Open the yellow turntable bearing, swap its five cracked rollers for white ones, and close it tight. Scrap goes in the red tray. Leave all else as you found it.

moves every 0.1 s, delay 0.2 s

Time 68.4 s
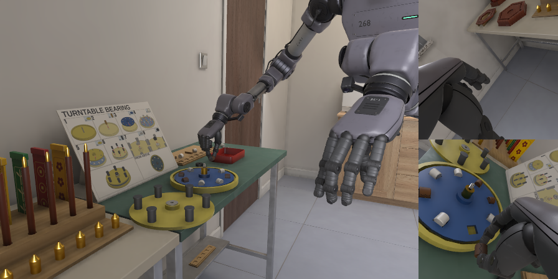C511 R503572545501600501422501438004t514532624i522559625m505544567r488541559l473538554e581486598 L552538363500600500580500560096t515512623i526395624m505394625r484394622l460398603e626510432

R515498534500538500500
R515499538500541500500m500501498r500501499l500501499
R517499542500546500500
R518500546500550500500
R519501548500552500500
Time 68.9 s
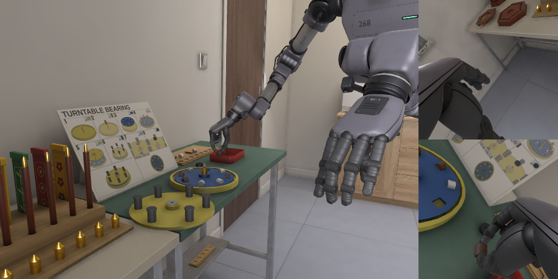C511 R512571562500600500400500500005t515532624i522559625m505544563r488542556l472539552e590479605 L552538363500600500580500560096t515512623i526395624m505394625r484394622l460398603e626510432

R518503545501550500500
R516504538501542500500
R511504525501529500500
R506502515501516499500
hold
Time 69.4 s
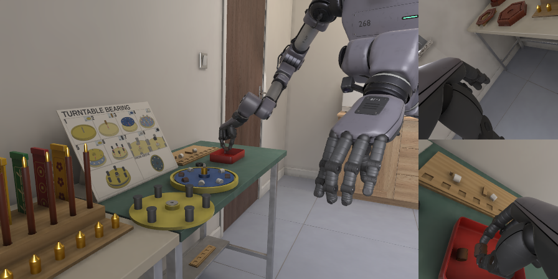C511 R522572584499600499432500574005t515532624i522559625m505545563r488543556l472540551e594477606 L552538363500600500580500560096t515512623i526395624m505394625r484394622l460398603e626510432

hold
hold
R501512500500501500500
R501522499t502508498i499492498
R502524498t501503499i500497499
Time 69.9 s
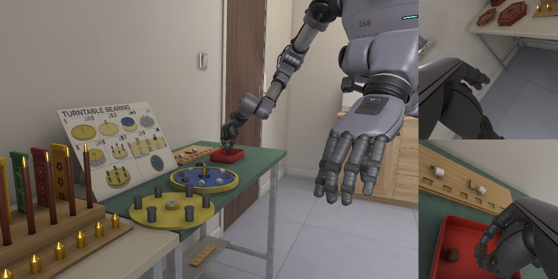C511 R522572586500600500439500580005t515532624i522559625m505545563r488543556l472540551e593478606 L552538363500600500580500560096t515512623i526395624m505394625r484394622l460398603e626510432

R501517499t500499500i500500499
R500510501i500501500
R500505500t500499500i500501500
Ri500501500
Rt500497500i500503500
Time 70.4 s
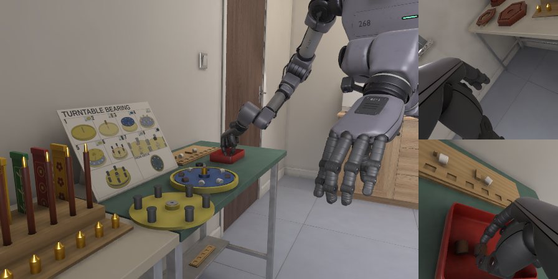C511 R523582586500600500440500580008t515530624i522561626m505545563r488543556l472540551e599489599 L552538363500600500580500560096t515512623i526395624m505394625r484394622l460398603e626510432

Rt500497500
Ri500503500m500499503r500499502l500499502
Rm500499506r500499505l500499504
Rm500500506r500499505l500499505
Ri500501500m500500506r500499506l500499505
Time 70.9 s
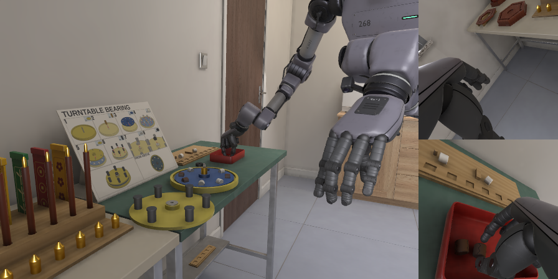C511 R523582586500600500440500580012t515527624i522564625m505544563r488542556l472539552e600490598 L552538363500600500580500560096t515512623i526395624m505394625r484394622l460398603e626510432

Rm500500506r500499505l500499504
Rt500499500i500501500r500499504
R500494500t500498500i500502500
R499485501
R497482504
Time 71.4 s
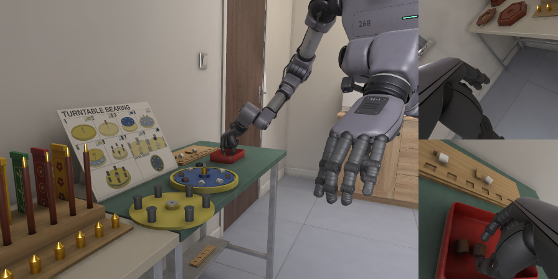C511 R523582586500600500440500580013t515527624i522566625m505544574r489540565l473538559e600490598 L552538363500600500580500560096t515512623i526395624m505394625r484394622l460398603e626510432

R493485509500502500500
R487492520500506500500
R482497532500509500500
R481499543500512500500
R486499550500514500500
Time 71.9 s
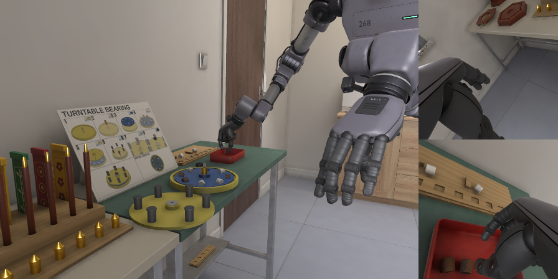C511 R519575592500600500445500583015t514525624i522568625m505544574r489540566l473538559e593480605 L552538363500600500580500560096t515512623i526395624m505394625r484394622l460398603e626510432

R496499553500515500500
R506500552500515500500
R516501548501514500500
R523503543501513500500
R523505534500510500500
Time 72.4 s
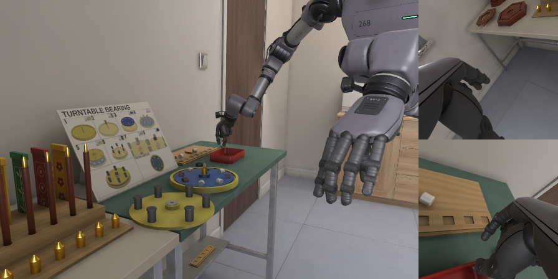C511 R518575618500600500468500595015t514525624i522568625m505544574r489540566l473538559e582468609 L552538363500600500580500560096t515512623i526395624m505394625r484394622l460398603e626510432

R517505521500506500500
R510503511500504499500
hold
hold
hold
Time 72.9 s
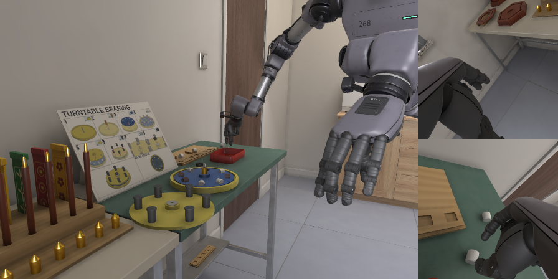C511 R527577631500600500481500598015t514525624i522568625m505544574r489540566l473538559e583464611 L552538363500600500580500560096t515512623i526395624m505394625r484394622l460398603e626510432

R500508498501507500500
R500515496501514501500
R501516495500511500500
R500512498t501502500i500499500
R500507501t501505500i500495500
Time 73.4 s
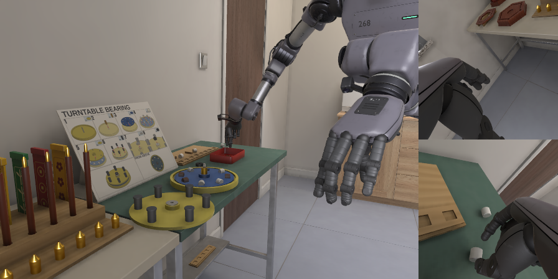C511 R527581630500600500493500600015t514525624i522568625m505544574r489540566l473538559e585471608 L552538363500600500580500560096t515512623i526395624m505394625r484394622l460398603e626510432

R500504500
Rt500504500i500495500
Rt500503500i500495500
Rt500503500
Rt500499500i500499500
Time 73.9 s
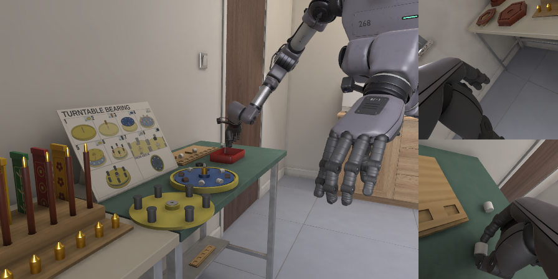C511 R527584630500600500494500600007t515530624i522562626m505544574r489540566l473538559e587477605 L552538363500600500580500560096t515512623i526395624m505394625r484394622l460398603e626510432

R500498500t500504499i500496499
R500490500t500508498i499492497m500500497r500500498l500500498
R499482500t501512497i499489496r500500497
R498479498m500500497r500500497l500500497
R498482493499498500500t502511497m500500497r500500497
R497488482499495500500i499489497m500500497r500500497l500500498
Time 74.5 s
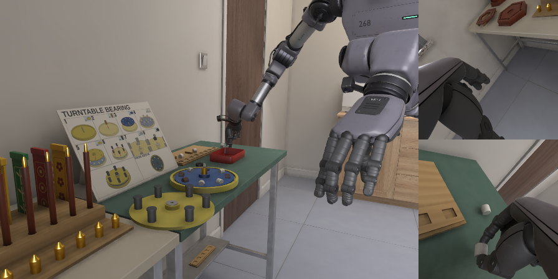C511 R527580630500600501494499600005t514532624i522559625m505544572r489540564l473538558e585471608 L552538363500600500580500560096t515512623i526395624m505394625r484394622l460398603e626510432

R494492472500491500500m500500497l500500498
R490496462500486500500t503511497i499489496m500500497r500501497l500500498
R488498456500482500500
R488499453500479500500m500500497r500501497l500501498
R488500452500477500500
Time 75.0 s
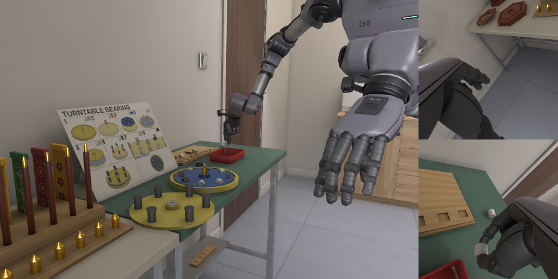C511 R524573619500600500481500598004t514532624i522559626m505544567r489541559l473538554e579463610 L552538363500600500580500560096t515512623i526395624m505394625r484394622l460398603e626510432

R488500453500474500500
R489501453500472500500m500501498r500501499l500501499
R489501453499469500500
R488500452499467500500
R488500454499465501500
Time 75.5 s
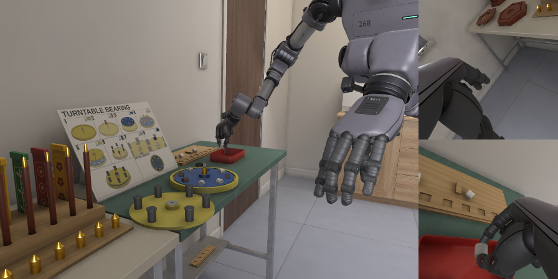C511 R516573594500600501441500581005t514532624i522559625m505544564r488542556l473539552e587475607 L552538363500600500580500560096t515512623i526395624m505394625r484394622l460398603e626510432

R487500453499462501500
R489502453500459500500
R488502453500457500500
R488502454499456500500
R489500457499456500500
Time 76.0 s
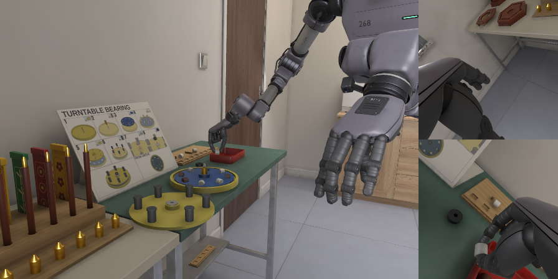C511 R509573570500600501404500528005t514532624i522559625m505545563r488542556l472539552e592483602 L552538363500600500580500560096t515512623i526395624m505394625r484394622l460398603e626510432

R490499462499459500500
R490499465499461500500
R491499468500463499500
R491499469500463499500
R492499470500463500500
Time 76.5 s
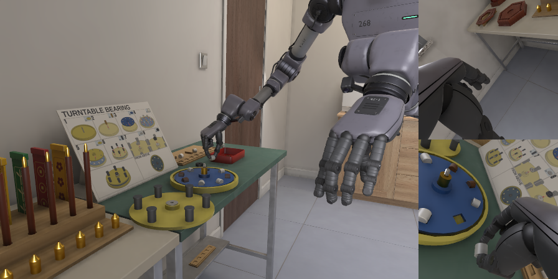C511 R502574548500600500411500454005t514532624i522559625m505545563r488542556l472539552e586489597 L552538363500600500580500560096t515512623i526395624m505394625r484394622l460398603e626510432

R493500473500466500500
R495502479500473500500
R497503486500481499500
R500503494500491499500
hold
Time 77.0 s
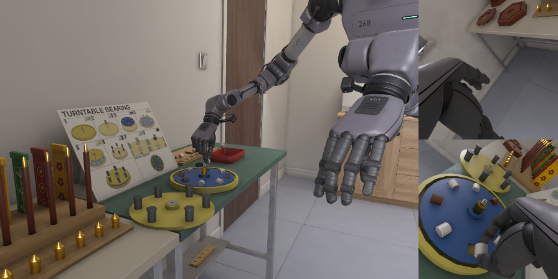C511 R498574533499600500454500411005t514532624i522559625m505545563r488542556l472539552e573492590 L552538363500600500580500560096t515512623i526395624m505394625r484394622l460398603e626510432

hold
R500500501
hold
hold
R500502500500501500500
R500504500500502500500
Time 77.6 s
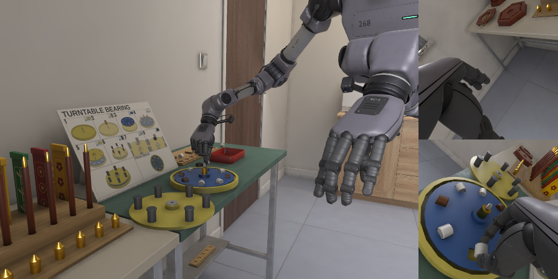C511 R498574532500600500461500408005t514532624i522559625m505545563r488542556l472539552e572494588 L552538363500600500580500560096t515512623i526395624m505394625r484394622l460398603e626510432

R500506500500503500500
R500506500500503500500
R500506500
R500506500
R500505500
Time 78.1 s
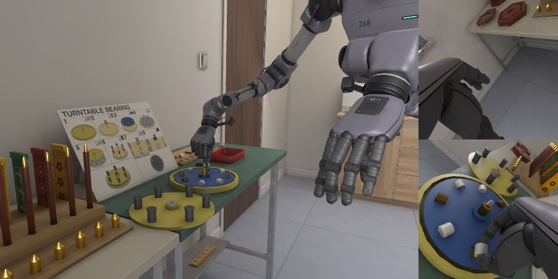C511 R498577532500600500457500410005t514532624i522559625m505545563r488542556l472539552e573496586 L552538363500600500580500560096t515512623i526395624m505394625r484394622l460398603e626510432

R499505500
R499505500t504511497r500501500l500501499
hold
hold
hold
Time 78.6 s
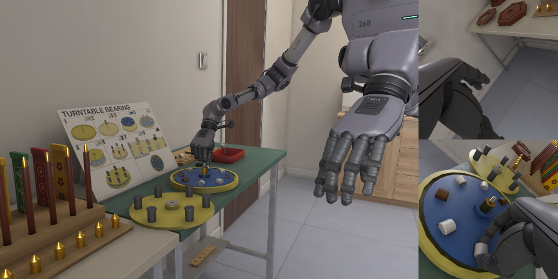C511 R497580532500600500457500410005t515532624i522559625m505545563r488543556l472540551e573498584 L552538363500600500580500560096t515512623i526395624m505394625r484394622l460398603e626510432

Rt501507498i499494498
R500500500500499500500t500501500i500499500
Rt500499500i500501500
R500500500
R500500500500499500500t500499500
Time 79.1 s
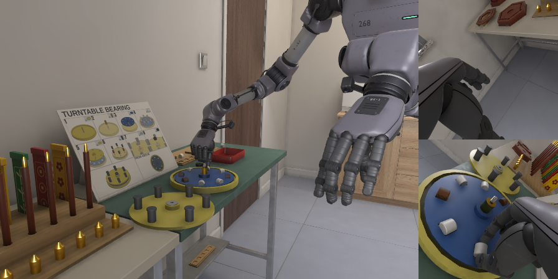C511 R497580532500600500458500409007t516531624i522560626m505545563r488543556l472540551e573498584 L552538363500600500580500560096t515512623i526395624m505394625r484394622l460398603e626510432

Rt500499500i500501500
Rt500496500i500504500
R500499500t500499500i500502500m500499502r500499502l500499502
R500498500t500497500i501504500m500499505r500498504l500499504
R500496500500502500500t500497500i501504500m500498507r500499505l500499504
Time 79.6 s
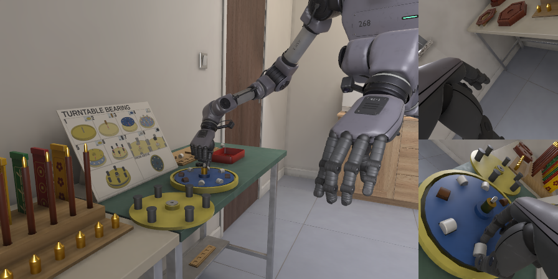C511 R497580532500600500459500409011t516528625i522563626m505545563r488543556l472540551e573498584 L552538363500600500580500560096t515512623i526395624m505394625r484394622l460398603e626510432

R500489500m500499507r500499505l500499505
R500482499m500500506r500499505l500499504
R497478496500503500500r500499504l500499504
R495478490500507500500m500501502r500499503
R489479477500514500500
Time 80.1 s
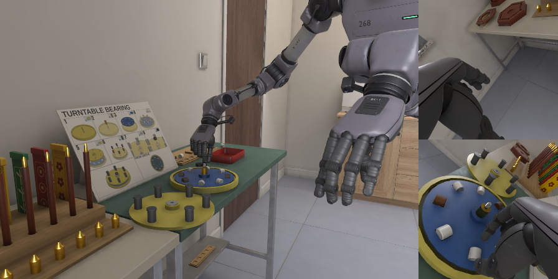C511 R497575532500600500457500410015t516525624i522568626m505543572r489541563l473538557e573495587 L552538363500600500580500560096t515512623i526395624m505394625r484394622l460398603e626510432

R483483465500521500500m500500501
R478490454500529500500
R475498449500533501500
R475505449500532501500
R479511456500527501500
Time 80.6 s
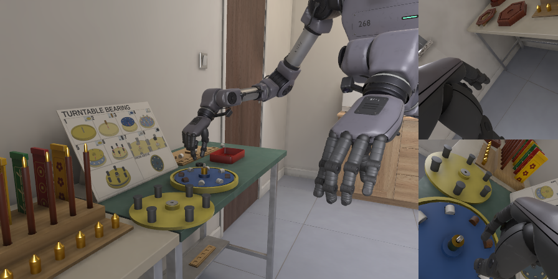C511 R488566516500600500427500431016t516525624i522568626m505543574r489540566l473538559e574503577 L552538363500600500580500560096t515512623i526395624m505394625r484394622l460398603e626510432

R486516470500519500500t499500500
R492520481501512500500
R497514492501505501500
R499506497
hold
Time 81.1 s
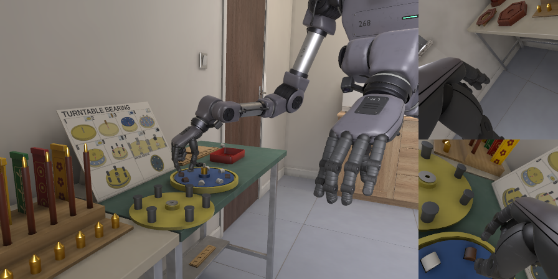C511 R480572500501600500408500461016t515525624i522568626m505543574r489540566l473538559e575517544 L552538363500600500580500560096t515512623i526395624m505394625r484394622l460398603e626510432

hold
R501507500
R501515500
R501516500500501500500
R500511499t501502500i500498500
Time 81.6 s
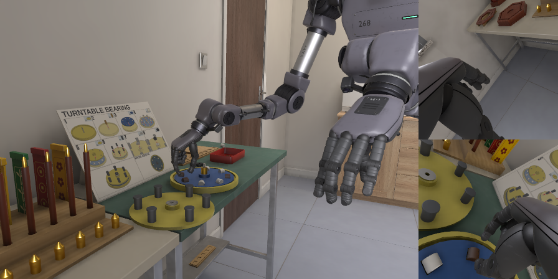C511 R479575499500600500407500462016t515525624i522568626m505543574r489540566l473538559e575517542 L552538363500600500580500560096t515512623i526395624m505394625r484394622l460398603e626510432

R499506499500500500500t500506500i499495500
R499504500i499495500
Rt500505500i500494500
Rt500504500i499495500
Rt500502499i500498499
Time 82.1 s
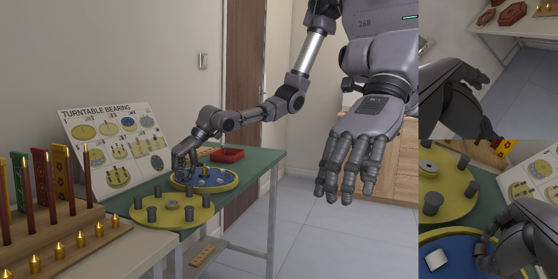C511 R479580499500600500407500463008t515530625i522563626m505543574r489540566l473538559e575517540 L552538363500600500580500560096t515512623i526395624m505394625r484394622l460398603e626510432

Rt501506498i500494498m500500499r500500499l500500499
R501498500t501510497i499490496m500500497r500500497l500500497
R501490500t501511497i499489496
R500481501m500500497r500500497l500500498
R502476506500503500500m500500497r500500497l500500498
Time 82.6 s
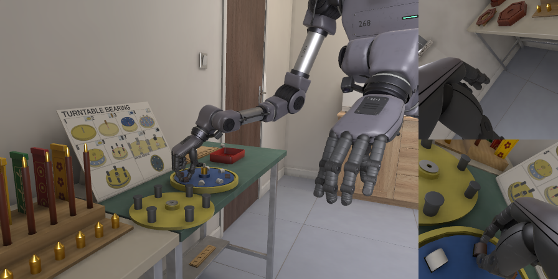C511 R480579499500600500407500463004t514532624i522560625m505543572r489540564l473538557e575517540 L552538363500600500580500560096t515512623i526395624m505394625r484394622l460398603e626510432

R506474514500507500500t503510497m500500497l500500498
R514475529500513499500m500500497r500500497l500500498
R520479544500520499500
R525492555500526500500m500500497r500501497l500501498
R528505560500528500500
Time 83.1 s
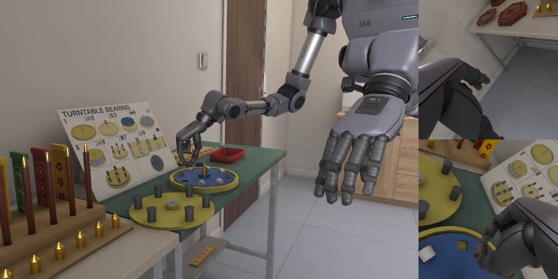C511 R484566508500600500403500476004t514532624i522560625m505543568r489540559l473538554e579517549 L552538363500600500580500560096t515512623i526395624m505394625r484394622l460398603e626510432

R530514562500530500500m500500497r500501498l500501498
R529516562500530500500
R528512562500530500500
R529506564500530500500m500501499r500502499l500501499
R529502564501530500500
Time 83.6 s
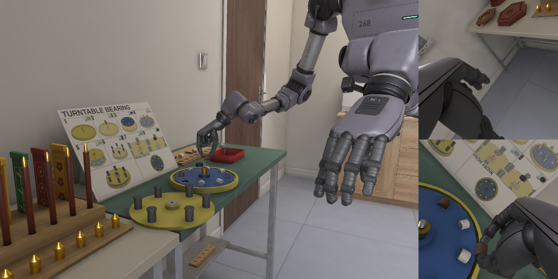C511 R500570539500600499404500528004t514532624i522560625m505543564r488541556l472539552e592510573 L552538363500600500580500560096t515512623i526395624m505394625r484394622l460398603e626510432

R529501563500530499500
R528501562500530499500
R528501562500530499500
R527503559501528500500
R524503553501526500500
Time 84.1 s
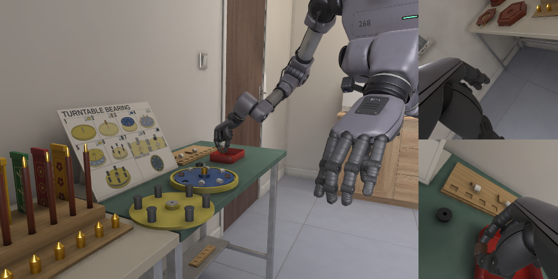C511 R517571571500600499432500574004t514532624i522560625m505544563r488543556l472540551e596493595 L552538363500600500580500560096t515512623i526395624m505394625r484394622l460398603e626510432

R518503538500519499500
R511502525500512499500
R505501511500506499500
hold
R500500500
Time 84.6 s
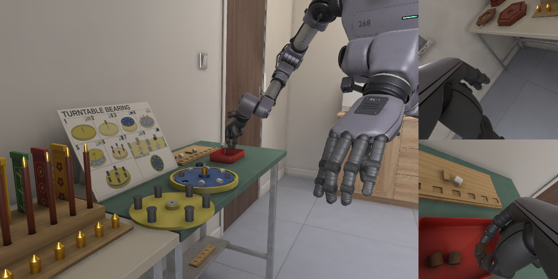C511 R527572592500600500462500592005t514532624i522560625m505544563r488543556l472540551e592476607 L552538363500600500580500560096t515512623i526395624m505394625r484394622l460398603e626510432

hold
R500502500
R500511500
R500521499t502508498i499493498
R501523498t501503499i500497499
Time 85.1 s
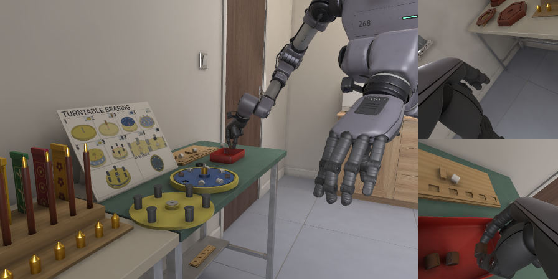C511 R527573592500600500462500593005t514532624i522560625m505544563r488543556l472540551e592476607 L552538363500600500580500560096t515512623i526395624m505394625r484394622l460398603e626510432

R500518498t500499500i500501500
R499510500
R500505500t500499500i500501500
Rt500499500
Rt500497500i500503500
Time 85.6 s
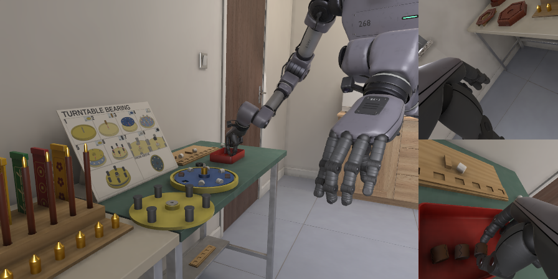C511 R527582592500600500462500593007t514531624i522561625m505544563r488543556l472540551e598488599 L552538363500600500580500560096t515512623i526395624m505394625r484394622l460398603e626510432

Ri500502500
Ri500502500m500499503r500499502l500499502
R500498501i500502500m500500506r500499505l500499504
R500491501t501497500i501504500m500499507r500499505l500499504
R499484501m500500506r500499505l500499505
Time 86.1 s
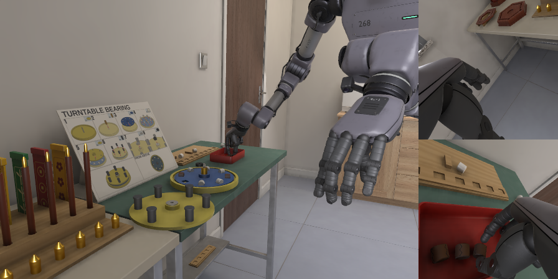C511 R527582592500600500462500593011t514528624i522564625m505544564r488543556l472540551e599489599 L552538363500600500580500560096t515512623i526395624m505394625r484394622l460398603e626510432

R495483505m500500505r500499505l500499504
R491487511500499500500r500499504l500499503
R483493523m500500502r500499503l500499502
R476498536500498500500
R474499546500498500500
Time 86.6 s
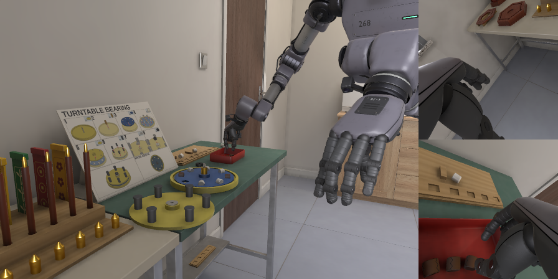C511 R525575595500600500462500592016t515525624i522568625m505544573r489541565l473538559e593479605 L552538363500600500580500560096t515512623i526395624m505394625r484394622l460398603e626510432

R476499553500498500500
R482499555500497500500
R489500557
R498501559501498501500
R504502559501497501500
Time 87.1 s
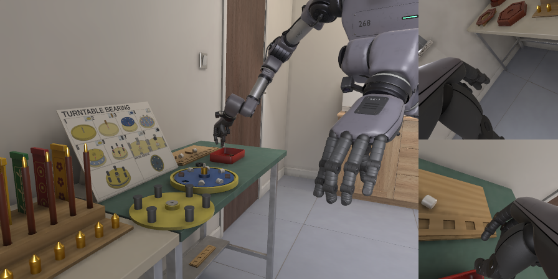C511 R514575621500600500458501591016t515525624i522568625m505543574r489540566l473537559e581467609 L552538363500600500580500560096t515512623i526395624m505394625r484394622l460398603e626510432

R511503556500497500500
R514504550500498500500
R512504536
R509504522501499501500
R504502509
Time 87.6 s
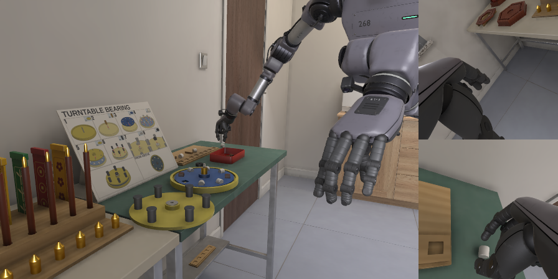C511 R519576650500600500454501589016t515525624i522568625m505543574r489540566l473537559e583468609 L552538363500600500580500560096t515512623i526395624m505394625r484394622l460398603e626510432

hold
hold
R498507501500503500500
R498514501500505500500
R498516499
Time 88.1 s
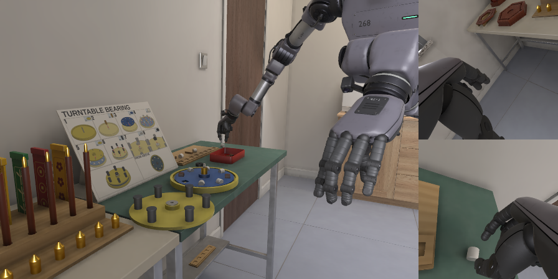C511 R521577654500600500454499589016t515525624i522568625m505543574r489540566l473537559e585470609 L552538363500600500580500560096t515512623i526395624m505394625r484394622l460398603e626510432

R500512500t500501500i500499500
R500507500t500504500i500496500
R500504500t500507500i499493500
Rt500503500i500496500
Rt500503500i500496500
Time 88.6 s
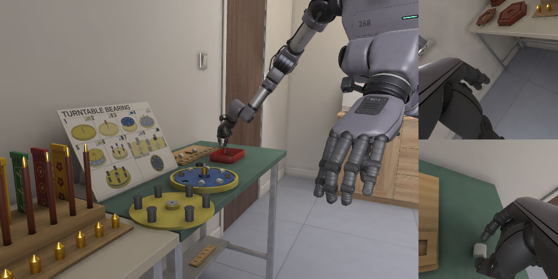C511 R521583654500600500457500590014t515526624i522566625m505543574r489540566l473537559e586480604 L552538363500600500580500560096t515512623i526395624m505394625r484394622l460398603e626510432

Rt500503500i500496500
hold
R500498500t500501500i500498499
R500489500t501505499i500494498m500500499r500500499l500500499
R499481500t501509497i499491496m500500497r500500497l500500497
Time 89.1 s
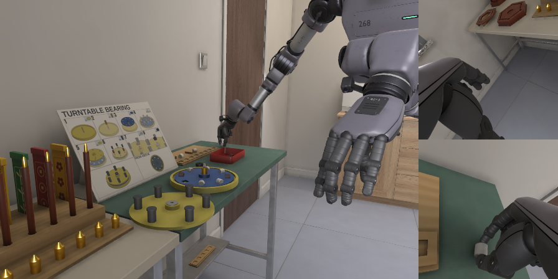C511 R520583654499600500457500590006t515531624i522561626m505543574r489540566l473537559e586480603 L552538363500600500580500560096t515512623i526395624m505394625r484394622l460398603e626510432

R498479498500499499500t501511497i499490497
R498483491499498499500t501511497i499490497m500500497r500500497l500500497
R495491476499494500500m500500497r500500497l500500498
R492497461500489500500t502510497i499489496m500500497l500500498
R488499446500485500500t503510497m500500497r500500497l500500498
